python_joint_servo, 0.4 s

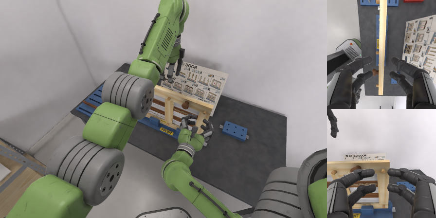R joints -40 -67 72 91 73 91 -34, 439 -215 1061, 80 -58 -14, -58 -81 -1, 24, tips 18 -20 131, 18 20 130, -18 20 130, -18 -20 131. L joints -30 74 15 23 120 148 -65, 622 -122 1158, 0 0 -100, 81 -58 0, 39, tips 18 28 146, 18 -27 147, -18 -27 147, -18 27 147. Torso joints 750. Base. Head -9 52. Camera 108 -14 1590, 61 -9 -78, -15 -99 0
right.servo_j([-0.696, -1.172, 1.250, 1.586, 1.266, 1.594, -0.598])
right.gripper.move(0.024)
right.move_thumb(0.018, -0.020, 0.131)
right.move_index(0.018, 0.020, 0.130)
right.move_middle(-0.018, 0.020, 0.130)
right.move_ring(-0.018, -0.020, 0.131)
left.servo_j([-0.532, 1.299, 0.270, 0.400, 2.101, 2.576, -1.135])
left.gripper.move(0.039)
left.move_thumb(0.018, 0.028, 0.146)
left.move_index(0.018, -0.027, 0.147)
left.move_middle(-0.018, -0.027, 0.147)
left.move_ring(-0.018, 0.027, 0.147)
torso.move(0.750)
base.move(0.000, 0.000, 0.000)
head.move(-0.150, 0.900)

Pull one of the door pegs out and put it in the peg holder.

right.servo_j([-0.695, -1.179, 1.257, 1.597, 1.269, 1.595, -0.611])
right.move_thumb(0.018, -0.020, 0.130)
right.move_index(0.018, 0.020, 0.131)
right.move_middle(-0.018, 0.020, 0.131)
left.servo_j([-0.531, 1.313, 0.264, 0.392, 2.100, 2.578, -1.137])
left.gripper.move(0.040)
left.move_thumb(0.018, 0.028, 0.147)
left.move_index(0.018, -0.028, 0.147)
left.move_middle(-0.018, -0.028, 0.147)
left.move_ring(-0.018, 0.028, 0.147)
torso.move(0.704)
